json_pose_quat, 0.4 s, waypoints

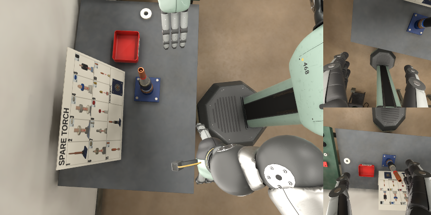R 511 -229 392, 0 0 -100, 0 100 0, 126, tips 0 -75 145, 23 74 147, 0 74 147, -23 74 147. L 461 155 344, 0 0 -100, 0 -100 0, 126, tips 0 76 145, 23 -74 147, 0 -74 147, -23 -74 147. Base. Camera 571 88 880, -1 -14 -99, -99 11 0
{"right": {"position": [0.511, -0.229, 0.392], "rotation": [0.002, 0.000, -1.000, 0.001], "gripper": 0.126, "thumb": [0.000, -0.075, 0.145], "index": [0.023, 0.074, 0.147], "middle": [0.000, 0.074, 0.147], "ring": [-0.023, 0.074, 0.147]}, "left": {"position": [0.461, 0.155, 0.344], "rotation": [0.001, 1.000, 0.000, -0.002], "gripper": 0.126, "thumb": [0.000, 0.076, 0.145], "index": [0.023, -0.074, 0.147], "middle": [0.000, -0.074, 0.147], "ring": [-0.023, -0.074, 0.147]}, "base": [0.000, 0.000, 0.000]}

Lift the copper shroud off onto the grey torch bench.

{"right": {"position": [0.510, -0.230, 0.391], "rotation": [0.001, 0.000, -1.000, 0.000]}, "left": {"position": [0.461, 0.154, 0.344], "rotation": [0.000, 1.000, 0.000, -0.001]}, "base": [0.014, 0.020, -0.019]}
